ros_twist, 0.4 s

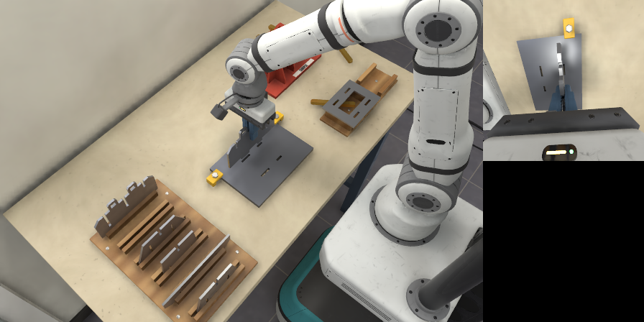R 446 109 92, -7 1 -100, 100 -2 -7, 5. Camera 71 586 928, 35 -41 -85, -76 -64 0

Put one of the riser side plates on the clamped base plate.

twist: {linear: {x: -0.002, y: -0.006, z: -0.021}, angular: {x: 0.00, y: 0.00, z: 0.00}}
gripper: {position: 0.000}
